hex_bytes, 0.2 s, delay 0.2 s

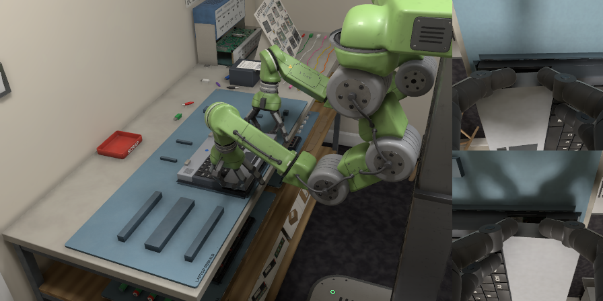R 70 823 1324, -16 97 -19, 91 7 -40, 17, tips 19 -15 145, 18 18 143, -18 89 139, -18 -34 146. L -37 822 1079, 3 97 25, -91 -7 41, 17, tips 19 16 145, 18 -18 143, -18 -90 139, -18 35 146. Base. Camera 1726, -3 55 83, 100 6 0

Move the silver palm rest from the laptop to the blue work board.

6C37F9800800800800D8880080080080080080080080080080080080092A80B74980880B7FDDEF80A7C97FF80084B817800800800800800800800800800
